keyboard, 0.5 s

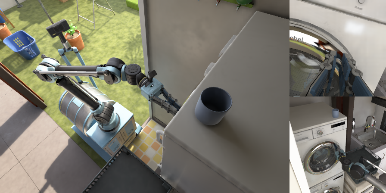R 79 574 313, 68 0 -73, -73 0 -68, 14. Camera 1168, -6 84 54, 100 7 0

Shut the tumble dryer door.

> a11 r34 w34 k3 q2 j3 z40
